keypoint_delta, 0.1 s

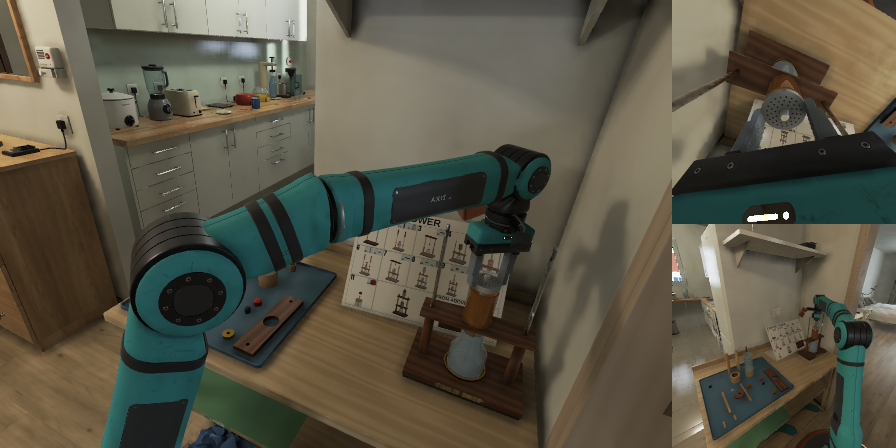R 322 406 601, 0 100 0, -99 0 -16, 56. Base. Camera 676, 2 44 90, 100 -4 0

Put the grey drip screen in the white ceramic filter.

R500507500492499498510499501 B500500500
